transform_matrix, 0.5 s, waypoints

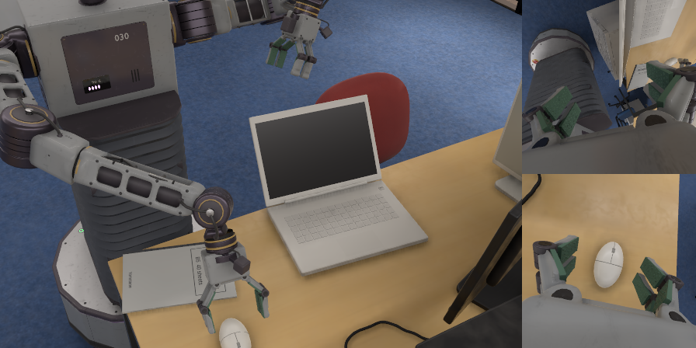R 787 37 74, 54 -5 -84, -14 -99 -3, 98. L 290 411 293, 21 -46 -86, 98 6 21, 112. Camera 1428 -229 1013, -69 35 -63, 45 90 0
right matrix: 0.833 -0.138 0.536 0.787 -0.130 -0.990 -0.053 0.037 0.538 -0.025 -0.843 0.074; gripper: 0.098
left matrix: 0.045 0.976 0.214 0.290 0.887 0.060 -0.457 0.411 -0.459 0.210 -0.863 0.293; gripper: 0.112

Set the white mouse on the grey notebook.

right matrix: 0.827 -0.148 0.542 0.798 -0.139 -0.989 -0.057 0.026 0.544 -0.028 -0.838 0.038; gripper: 0.055
left matrix: 0.045 0.976 0.213 0.290 0.887 0.059 -0.457 0.410 -0.459 0.210 -0.863 0.292
